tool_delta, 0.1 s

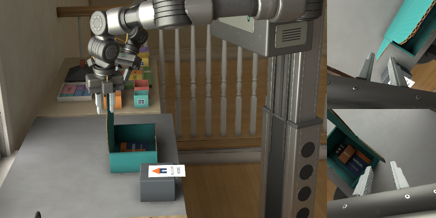R -191 646 1927, -35 82 -45, -79 0 62, 38. L -201 614 1582, -5 99 13, 94 0 34, 30. Base. Camera 863, -1 36 93, 100 3 0

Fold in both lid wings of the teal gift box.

R500501511 L499500512 B500500500
